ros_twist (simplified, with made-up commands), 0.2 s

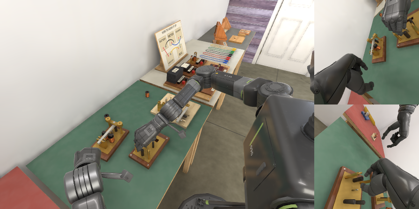R 463 -57 78, 32 -3 -95, 47 87 13, 10, tips 15 28 124, 16 65 125, 7 43 71, -10 42 63, -22 39 57. L 571 130 162, 33 2 -94, -45 88 -14, 25, tips 15 -19 124, 15 -74 125, 6 -44 75, -10 -40 66, -21 -39 60. Base. Camera 268 327 713, 23 -71 -66, -95 -32 0

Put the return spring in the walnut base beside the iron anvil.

right_twist: {linear: {x: 0.001, y: -0.177, z: 0.092}, angular: {x: -0.01, y: 0.00, z: -0.23}}
right_gripper: {position: 0.011}
right_thumb: {thumb_x: 0.000, thumb_y: 0.000, thumb_z: 0.000}
right_index: {index_x: 0.000, index_y: 0.000, index_z: 0.000}
right_middle: {middle_x: 0.000, middle_y: 0.000, middle_z: 0.000}
right_ring: {ring_x: 0.000, ring_y: 0.000, ring_z: 0.000}
right_little: {little_x: 0.002, little_y: 0.000, little_z: 0.005}
left_twist: {linear: {x: 0.001, y: 0.003, z: -0.001}, angular: {x: 0.00, y: 0.00, z: 0.00}}
left_gripper: {position: 0.025}
left_thumb: {thumb_x: 0.000, thumb_y: 0.000, thumb_z: 0.000}
left_index: {index_x: 0.000, index_y: 0.000, index_z: 0.000}
left_middle: {middle_x: 0.000, middle_y: 0.000, middle_z: 0.000}
left_ring: {ring_x: 0.000, ring_y: 0.000, ring_z: 0.000}
left_little: {little_x: 0.000, little_y: 0.000, little_z: 0.000}
cmd_vel: {linear: {x: 0.000, y: 0.000}, angular: {z: 0.00}}
